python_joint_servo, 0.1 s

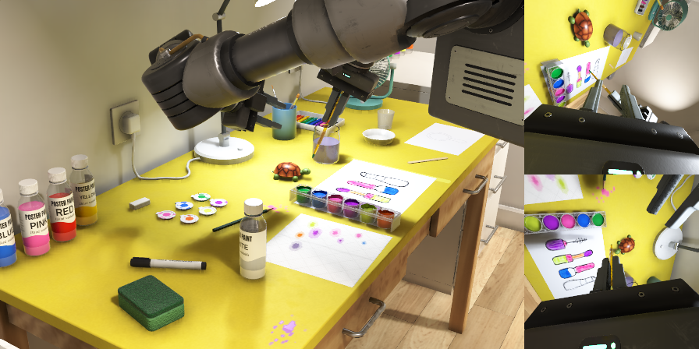R joints 86 14 -100 94 -65 -19 -133, 569 -44 171, 29 18 -94, 81 47 34, 5. L joints 59 24 -61 62 -57 22 -45, 625 54 178, 5 -88 -47, 27 -44 86, 33. Torso joints 771. Camera -398 806 591, 75 -53 -40, -57 -82 1
right.servo_j([1.509, 0.237, -1.753, 1.639, -1.140, -0.334, -2.321])
right.gripper.move(0.005)
left.servo_j([1.035, 0.414, -1.059, 1.090, -0.996, 0.384, -0.780])
left.gripper.move(0.033)
torso.move(0.771)

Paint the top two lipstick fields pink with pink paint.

right.servo_j([1.470, 0.147, -1.767, 1.687, -1.161, -0.409, -2.217])
right.gripper.move(0.000)
